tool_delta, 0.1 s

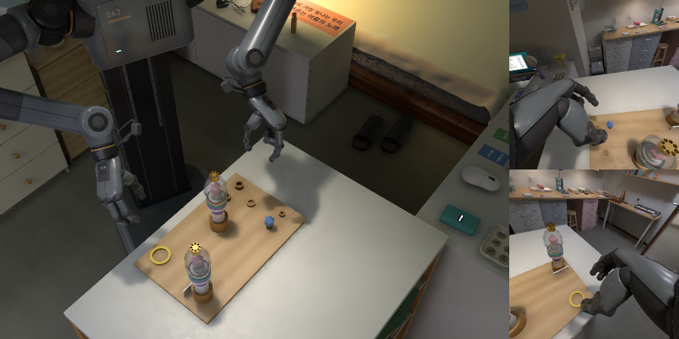R -294 1088 823, 42 91 -2, -17 6 -98, 50, tips 17 13 123, 27 80 125, 6 80 124, -13 40 66. L 6 1034 951, -24 90 -37, -91 -7 41, 32, tips 17 -13 124, 26 -79 125, 6 -44 75, -13 -40 67. Camera 1279, -1 76 65, 100 1 0

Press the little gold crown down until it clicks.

done
